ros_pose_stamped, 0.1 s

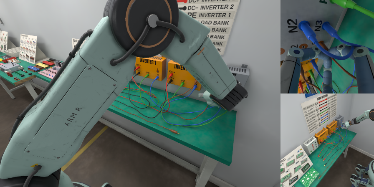R 603 -260 119, 79 19 -58, -61 22 -76, 0, tips 0 -4 130, 9 5 133, -8 6 133. Camera -2 -275 519, 66 48 -58, 55 -84 -6
pose: {position: {x: 0.6033, y: -0.2601, z: 0.1194}, orientation: {x: -0.585, y: 0.669, z: -0.214, w: 0.405}}
gripper: {position: 0.0003}
thumb: {thumb_x: 0.0000, thumb_y: -0.0039, thumb_z: 0.1304}
index: {index_x: 0.0094, index_y: 0.0047, index_z: 0.1334}
middle: {middle_x: -0.0082, middle_y: 0.0059, middle_z: 0.1335}

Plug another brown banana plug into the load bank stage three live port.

pose: {position: {x: 0.6132, y: -0.2591, z: 0.1189}, orientation: {x: -0.585, y: 0.668, z: -0.215, w: 0.406}}
gripper: {position: 0.0039}
thumb: {thumb_x: 0.0000, thumb_y: 0.0058, thumb_z: 0.1223}
index: {index_x: -0.0096, index_y: -0.0060, index_z: 0.1170}
middle: {middle_x: 0.0116, middle_y: -0.0060, middle_z: 0.1165}
